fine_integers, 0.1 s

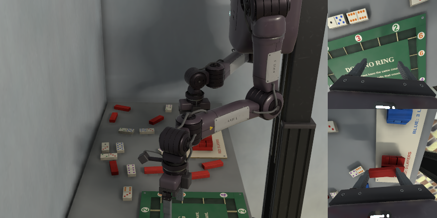R 248 -32 77, 0 0 -100, -99 -15 0, 74. L 322 439 76, 0 0 -100, -34 -94 0, 90. Base. Camera 330 1409 813, 2 -91 -41, -100 -2 0
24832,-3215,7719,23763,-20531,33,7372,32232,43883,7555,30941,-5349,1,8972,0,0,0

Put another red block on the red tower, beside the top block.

22059,-899,7577,22550,-21835,32,6414,32245,43901,7548,30940,-5350,7,8972,-4,-2,1
